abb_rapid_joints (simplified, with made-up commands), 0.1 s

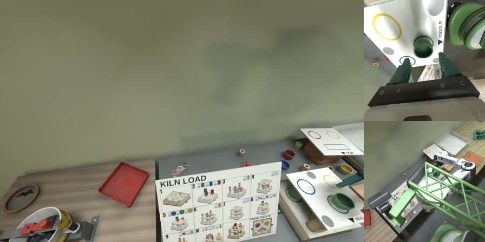R joints 113 91 -112 101 108 -70 -100, 500 -436 981, 6 34 -94, -99 16 0, 69. Torso joints 548. Base. Camera 522 168 1476, 71 -23 -67, -31 -95 0
MoveAbsJ [112.9,90.7,-112.2,100.7,107.7,-70.3,-100.3], v10, fine, tool0;
g_MoveTo 68.5;
Set_torso [547.5];
Set_base [0.0,0.0,0.0];

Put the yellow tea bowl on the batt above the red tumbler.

MoveAbsJ [112.9,90.6,-112.2,100.5,107.8,-70.3,-100.4], v10, fine, tool0;
Set_base [-0.1,-3.8,0.0];
